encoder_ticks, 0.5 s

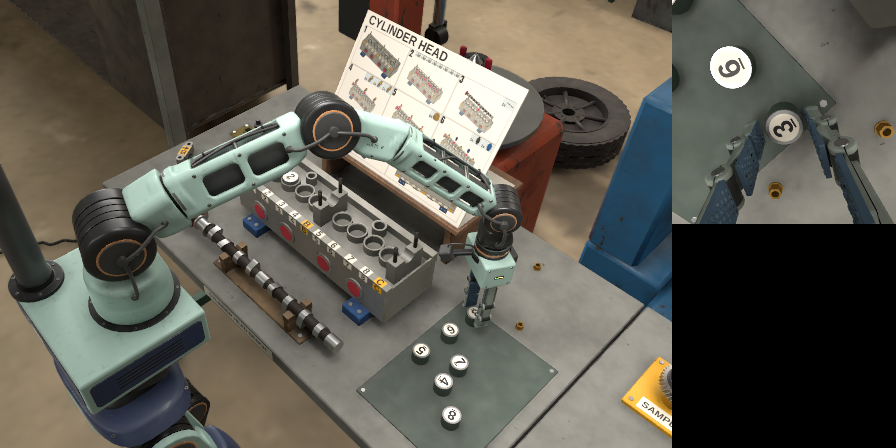R joints 16 68 -25 64 29 54 -16, 585 -308 46, 0 0 -100, 47 88 0, 43. Torso joints 428. Base. Camera -175 -737 1120, 47 53 -71, 75 -66 0
2232,2823,1763,2772,2380,2662,1867,43,428,0,0,2048

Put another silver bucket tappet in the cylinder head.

2232,2823,1763,2772,2380,2662,1867,1,428,0,0,2048
